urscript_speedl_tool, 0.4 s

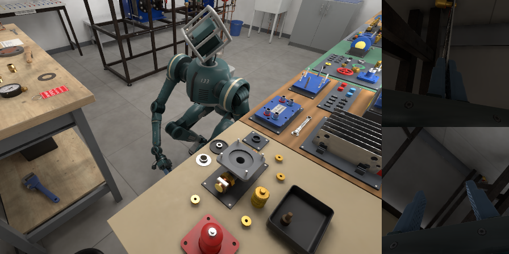R -110 1065 699, 52 34 -78, 31 77 55, 60. L 593 1147 474, 34 66 -67, 92 -8 39, 4. Base. Camera 1354, 1 67 74, 100 -1 0

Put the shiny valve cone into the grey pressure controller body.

speedl(in_tool([0.000, 0.000, 0.000, 0.00, 0.00, 0.00]), a=5) # right
rq_move(117) # right
speedl(in_tool([0.017, 0.006, -0.018, 0.00, 0.00, 0.00]), a=5) # left
rq_move(255) # left
set_base([0.000, 0.000, 0.000])
